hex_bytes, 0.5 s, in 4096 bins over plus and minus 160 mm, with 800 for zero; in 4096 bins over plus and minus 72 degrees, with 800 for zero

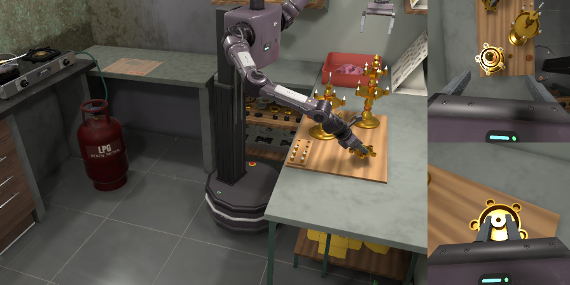R 595 910 1424, 73 67 14, 19 0 -98, 25. L 724 528 1830, -17 93 -31, -89 0 46, 110. Base. Camera 1763, -2 51 86, 100 4 0

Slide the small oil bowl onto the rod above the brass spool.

BB94EC43D89A7FA76EFF08058067FE800800800000800800800
